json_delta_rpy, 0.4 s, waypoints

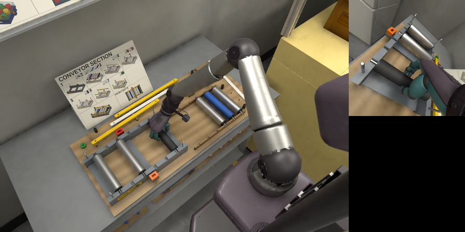R 523 108 76, 0 -9 -100, -1 100 -9, 33, tips 14 23 124, 23 71 125, 6 71 125, -10 43 56, -22 42 51. Base. Camera 8 420 1130, 44 -33 -83, -61 -79 -1

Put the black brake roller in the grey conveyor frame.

{"arm": {"position": {"x": -0.1, "y": -0.5, "z": -1.2}, "rotation": {"roll": 0.0, "pitch": -0.1, "yaw": 0.0}, "grip": 0.39, "thumb": {"thumb_x": 0.0, "thumb_y": -3.6, "thumb_z": 0.2}, "index": {"index_x": 0.0, "index_y": 3.5, "index_z": 0.2}, "middle": {"middle_x": 0.0, "middle_y": 3.4, "middle_z": 0.1}, "ring": {"ring_x": 0.0, "ring_y": -0.3, "ring_z": -0.1}, "little": {"little_x": 0.7, "little_y": -1.1, "little_z": 1.1}}, "base": {"forward": 0.2, "left": -0.4, "turn_left": 0.0}}
